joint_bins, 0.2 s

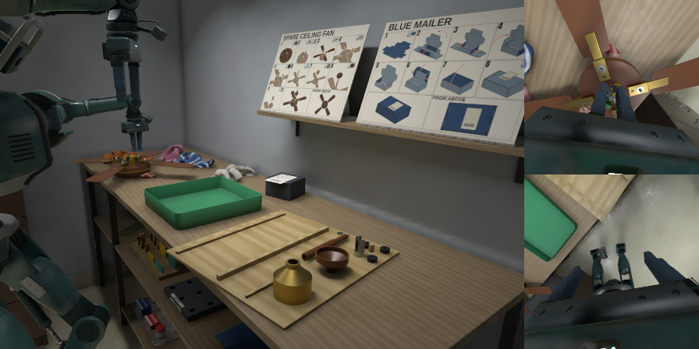R joints 150 20 -119 83 -36 97 -129, 404 -99 424, 0 0 -100, 0 -100 0, 110. L joints 96 109 -90 74 87 -95 102, 208 715 139, 1 0 -100, -69 -73 -1, 17. Torso joints 353. Base. Camera 640 -1002 477, 8 96 -26, 100 -8 1

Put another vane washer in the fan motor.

128 128 128 128 128 128 128 255 124 140 134 111 126 127 143 0 128 128 128 128
